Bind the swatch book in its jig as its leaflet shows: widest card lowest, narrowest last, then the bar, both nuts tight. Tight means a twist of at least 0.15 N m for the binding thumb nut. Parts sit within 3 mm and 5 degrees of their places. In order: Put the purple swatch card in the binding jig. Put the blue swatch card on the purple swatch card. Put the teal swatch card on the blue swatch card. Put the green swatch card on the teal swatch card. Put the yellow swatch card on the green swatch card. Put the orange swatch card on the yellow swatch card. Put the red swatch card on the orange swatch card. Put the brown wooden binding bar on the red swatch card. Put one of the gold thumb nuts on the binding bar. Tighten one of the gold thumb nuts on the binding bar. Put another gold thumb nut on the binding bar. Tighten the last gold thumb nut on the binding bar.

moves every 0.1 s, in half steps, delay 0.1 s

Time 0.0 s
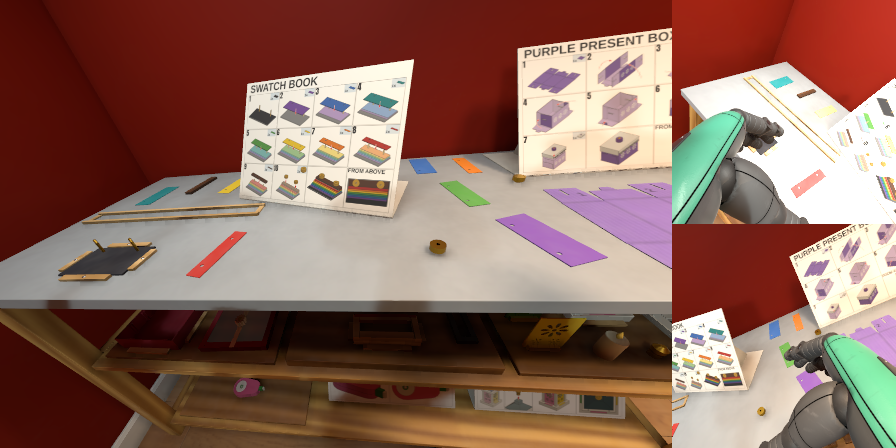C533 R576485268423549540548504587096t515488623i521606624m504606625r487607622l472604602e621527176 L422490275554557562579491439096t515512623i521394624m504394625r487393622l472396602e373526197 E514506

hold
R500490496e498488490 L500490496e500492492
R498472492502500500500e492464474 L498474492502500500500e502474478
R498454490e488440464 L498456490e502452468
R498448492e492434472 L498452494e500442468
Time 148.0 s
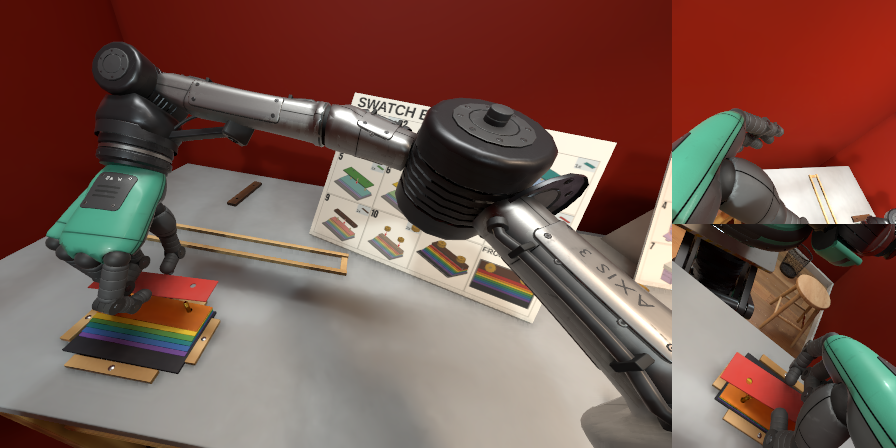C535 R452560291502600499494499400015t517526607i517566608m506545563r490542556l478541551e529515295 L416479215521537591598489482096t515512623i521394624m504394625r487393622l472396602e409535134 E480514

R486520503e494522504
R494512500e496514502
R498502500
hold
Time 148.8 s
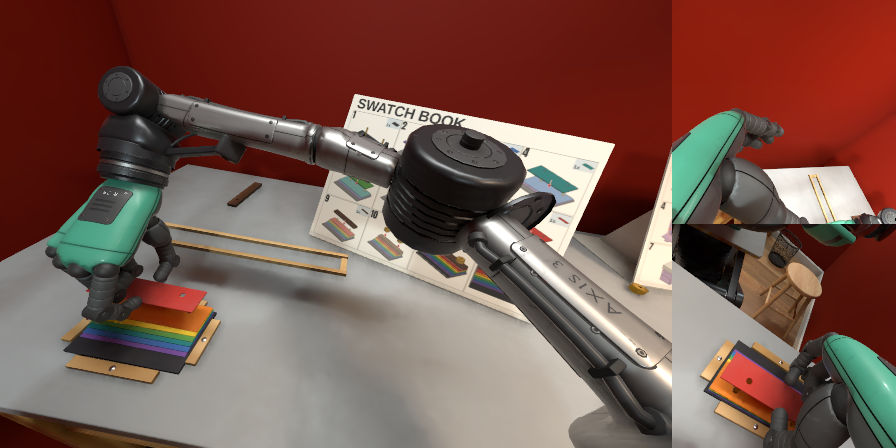C535 R449564292501600499489499401015t517526607i517566608m506545563r490542556l478541551e527520296 L416480215521537591598489482096t515512623i521394624m504394625r487393622l472396602e409536134 E480514

R500508500
R500512500500500498500
R502512500
R502508500
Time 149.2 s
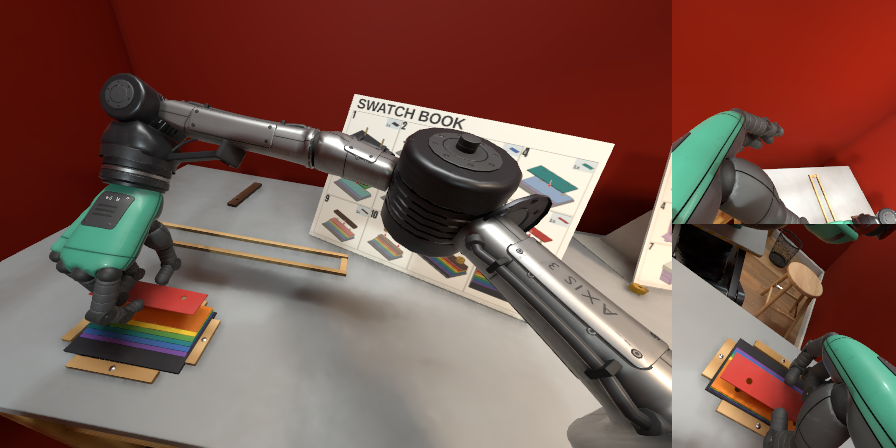C535 R449565292502600499489499401015t517526607i517566608m506545563r490542556l478541551e527521296 L416480215521537591598489482096t515512623i521394624m504394625r487393622l472396602e409536134 E480514

R500506500
R500506500
hold
R500504500
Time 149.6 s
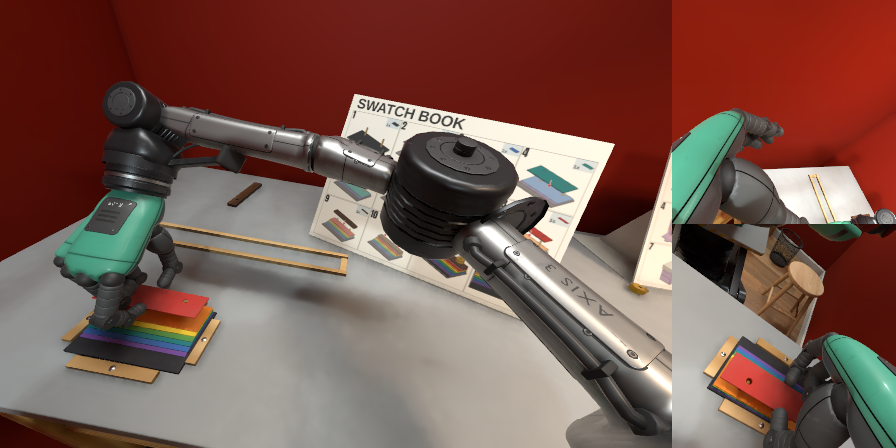C535 R449567292502600499489499401015t517526607i517566608m506545563r490542556l478541551e527521296 L416480215521537591598489482096t515512623i521394624m504394625r487393622l472396602e409536134 E480514

hold
R500502500
R502502500
R500502500
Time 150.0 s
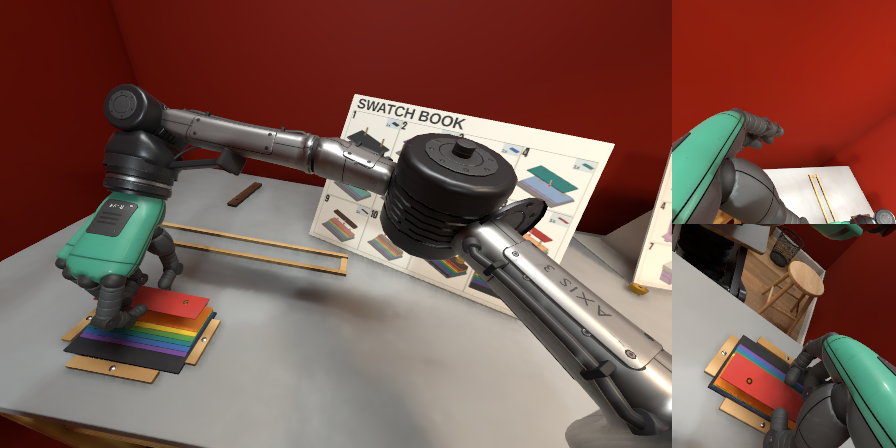C535 R449568292502600499489499401015t517526607i517566608m506545563r490542556l478541551e527522296 L416480215521537591598489482096t515512623i521394624m504394625r487393622l472396602e409536134 E480514

R500502500
R500502500
R500502500
hold
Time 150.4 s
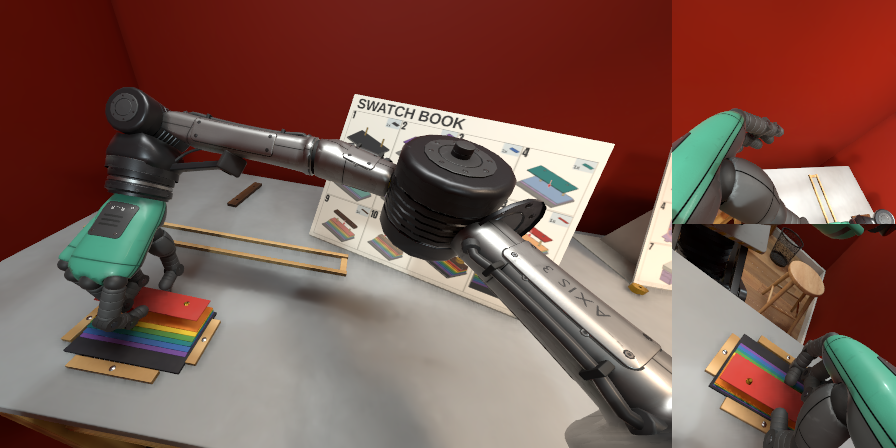C535 R449568292502600499489499401015t517526607i517566608m506545563r490542556l478541551e527522297 L416480215521537591598489482096t515512623i521394624m504394625r487393622l472396602e409536134 E480514

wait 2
R502502498500500496500
R502504498500500494500
R502506500
R500504502
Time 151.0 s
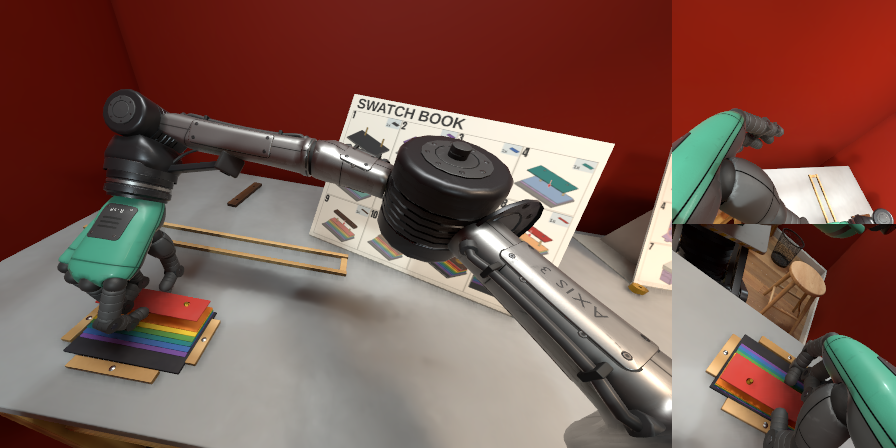C535 R450569292504600499489499401015t517526607i517566608m506545563r490542556l478541551e526522296 L416480215521537591598489482096t515512623i521394624m504394625r487393622l472396602e409536134 E480514

R500502502
R498502500
hold
R498504496
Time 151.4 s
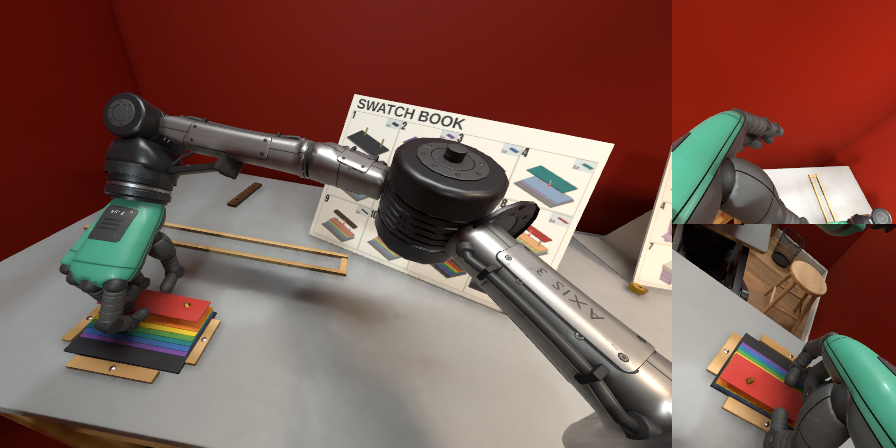C535 R449569292504600499489499401015t517526607i517566608m506545563r490542556l478541551e526523296 L416480215521537591598489482096t515512623i521394624m504394625r487393622l472396602e409536134 E480514

R500506496
R502506498
R504504502
R502504502
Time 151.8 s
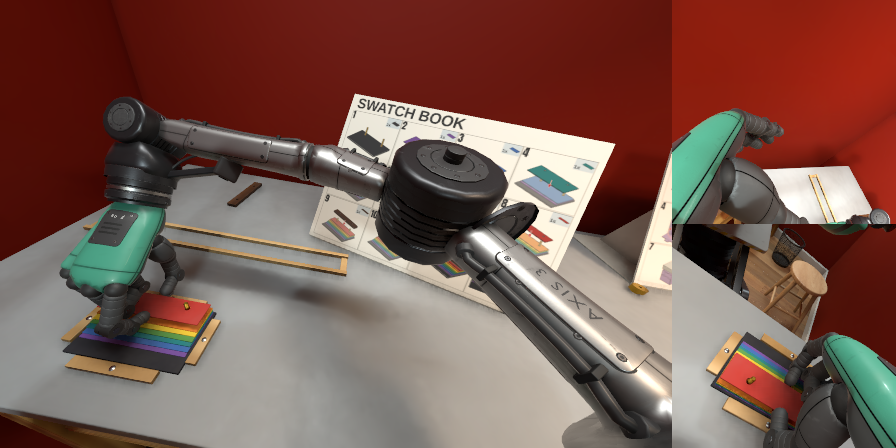C535 R450571292504600499489499401015t517526607i517566608m506545563r490542556l478541551e526523296 L416480215521537591598489482096t515512623i521394624m504394625r487393622l472396602e409536134 E480514

R500506502
R500508500t500505498i501494497r500501500
Rt500502499i501498499
R500500500t500499500i500501500r500499500
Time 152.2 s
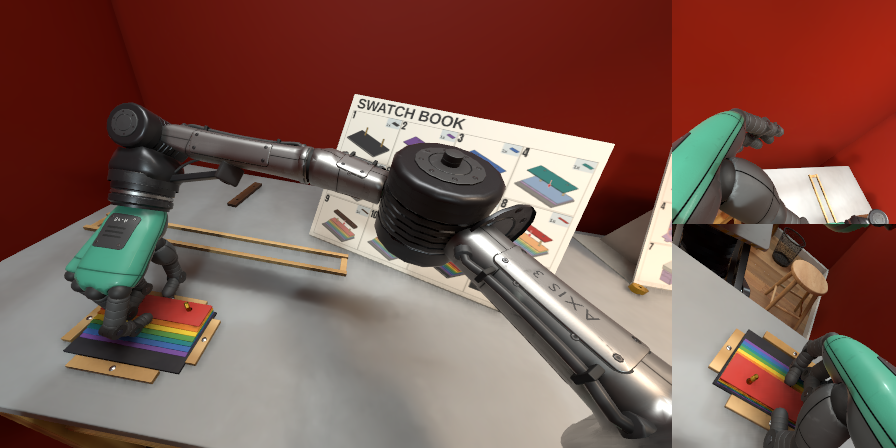C535 R450572292504600499489499401015t517526607i517566608m506545563r490542556l478541551e526524296 L416480215521537591598489482096t515512623i521394624m504394625r487393622l472396602e409536134 E480514

Rt500498500i500502500r500499500
Rt499497500i499502500
Rt499496500i499505500m500499503r500499502l500499501
Rt500498500m500498507r500499503l500499503
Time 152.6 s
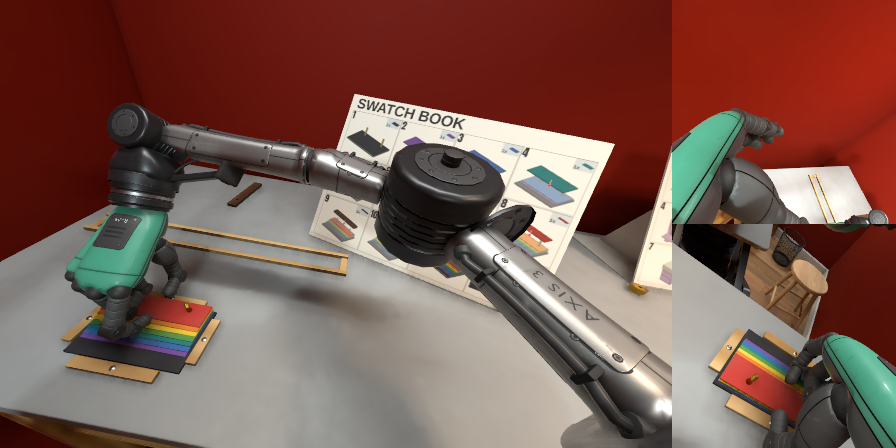C535 R449572292504600499489499401018t516524607i517568608m506545563r490541556l478541551e526524296 L416480215521537591598489482096t515512623i521394624m504394625r487393622l472396602e409536134 E480514

Ri500502500m500498507r500499507l501498507
Rm500499507
R500496500m500500505r500500504
R500492500r500500502l500500502
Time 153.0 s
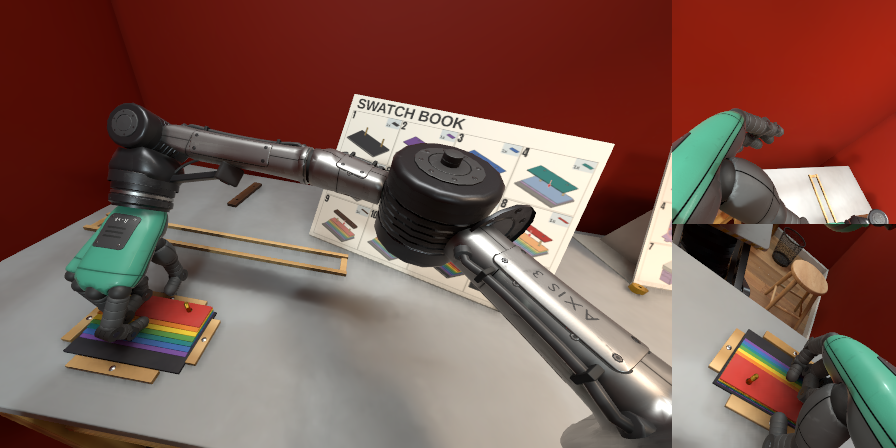C535 R449572292504600499489499401020t516522607i517571608m506543571r490540563l479539557e526524296 L416480215521537591598489482096t515512623i521394624m504394625r487393622l472396602e409536134 E480514

R500482500r500500502l500500502
R500470504t500503500i500497500m500500501r500500502e498482496
R501456528500508502500t500503499i500497499e500474494
R505448556502518506500r500500501e510480497
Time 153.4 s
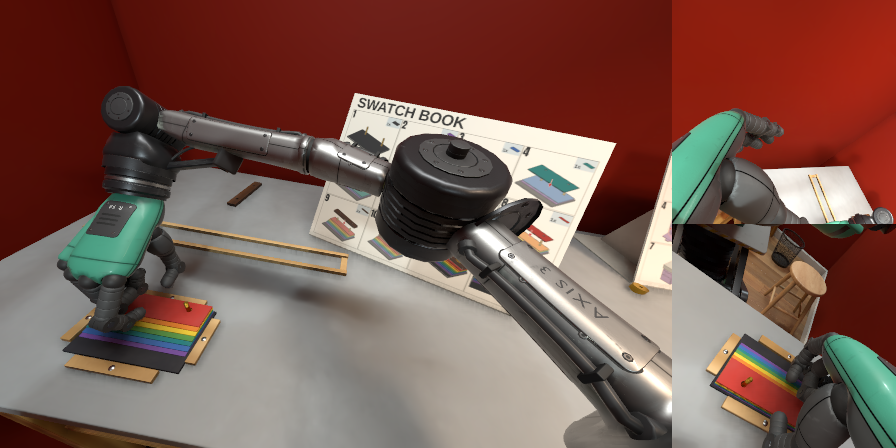C535 R449567293504600499488499401018t517523607i517570608m506543574r490540565l478539559e526522296 L416479215521537591598489482096t515512623i521394624m504394625r487393622l472396602e409535134 E480514

R508454584505536514500i500498499e528488509
R511472600507550520500t501503499i501496499m500500498r500500498l500500498e551494515
R512482608511558523500t500499500i500499500m500501500r500500501l501500500e567494517
R511486602515560521500t501499501i500501501m500500501r500500501e567492515
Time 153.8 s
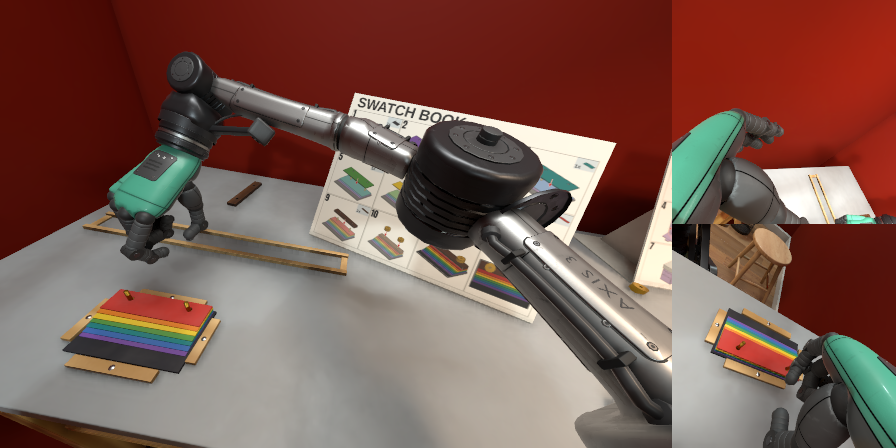C535 R450559311493600502461500408013t517526606i518566607m506543573r490540565l478539559e531519297 L416480215521537591598489482096t515512623i521394624m504394625r487393622l472396602e409535134 E480514

R509492596517562521500t500499501r500500501l500500501e569496512
R507496594519562519500e564494507
R507500592521562517500e554488503
R507502590523562515500e546484500
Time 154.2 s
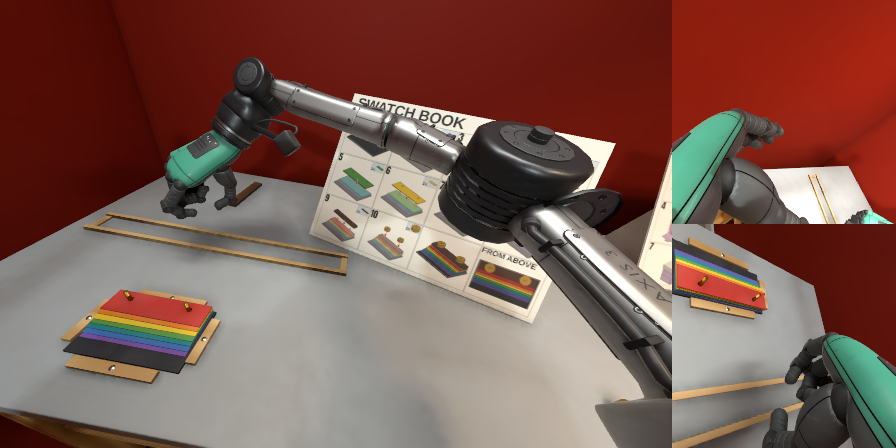C535 R450558332484597519424500435015t517525607i517568608m506543575r490540566l478539560e544518301 L416480215521537591598489482096t515512623i521394624m504394625r487393622l472396602e409535134 E480514

R505504590525562513500e532480496
R505508592527562511500e516474493
R503510594528562507500
R503514594528560503500
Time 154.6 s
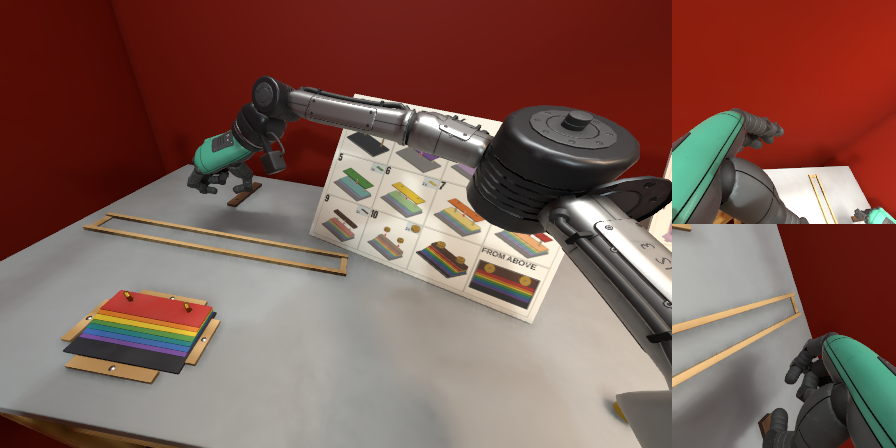C535 R450559353490591541403500475015t517525607i517568608m506543575r490540566l478539560e550514300 L416480215521537591598489482096t515512623i521394624m504394625r487393622l472396602e409536134 E480514

R501518594526556501500
R501520590524550499500e442506495
R498524574520540497500e446528499
R499528556516528497500e456538504
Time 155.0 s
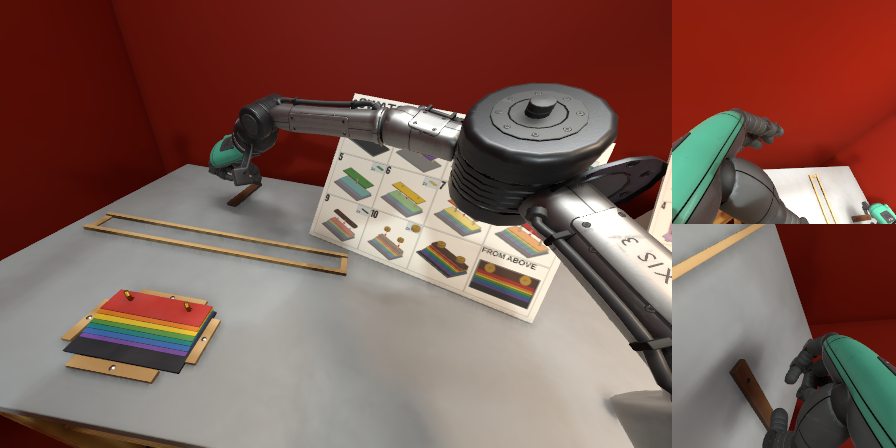C535 R450562373508583555401501513015t517525607i517568608m506543575r490540566l478539560e541511298 L416480215521537591598489482096t515512623i521394624m504394625r487393622l472396602e409535134 E480514

R498522538510516499500
R499520520
R498508508
R500504502
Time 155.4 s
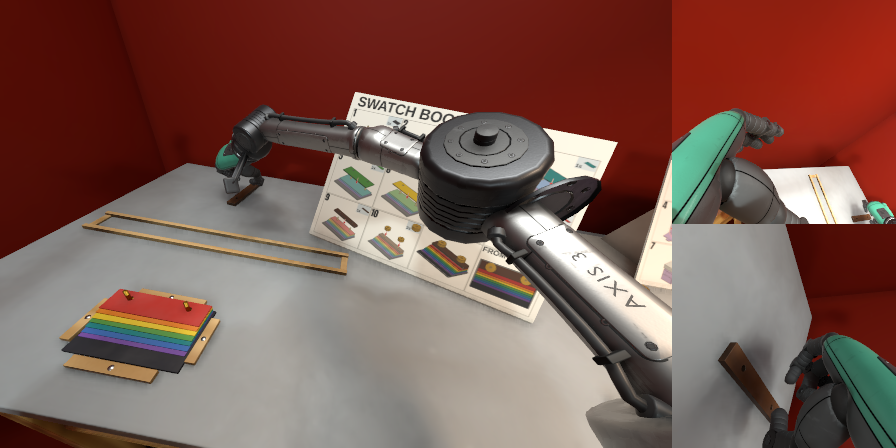C535 R450567380514580558403500524015t517525607i517568608m506543575r490540566l478539560e534518298 L416479215521537591598489482096t515512623i521394624m504394625r487393622l472396602e409535134 E480514

hold
hold
hold
hold
R498506500500498500500
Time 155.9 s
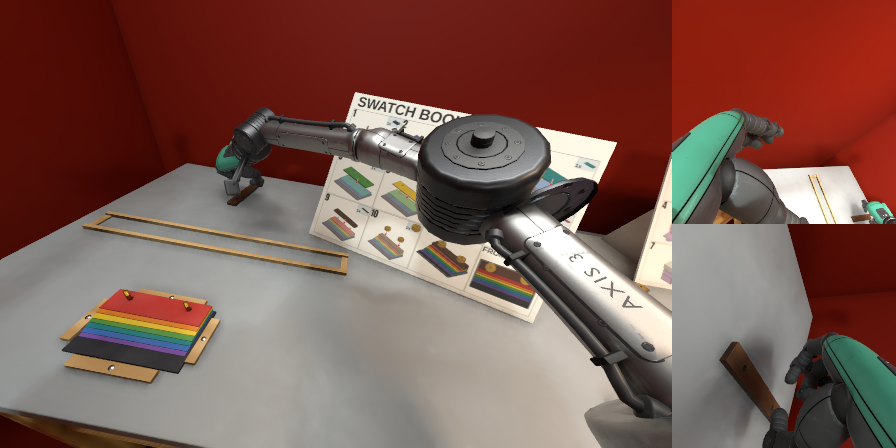C535 R450567380514580558403500523015t517525607i517568608m506543575r490540566l478539560e534518298 L416479215521537591598489482096t515512623i521394624m504394625r487393622l472396602e409535134 E480514

R496514500500496500500
R496522500
R498524500500498500500
R498526500
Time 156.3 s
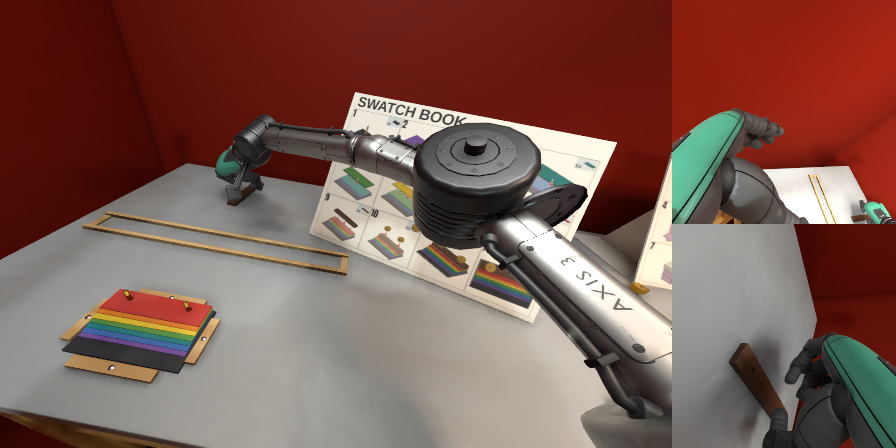C535 R449570380513580559402500522015t517525607i517568608m506543575r490540566l478539560e534520298 L416479215521537591598489482096t515512623i521394624m504394625r487393622l472396602e409535134 E480514

R500524500
R500516498
R500510498t500503500i500497500
R500508500t500505500i500495500
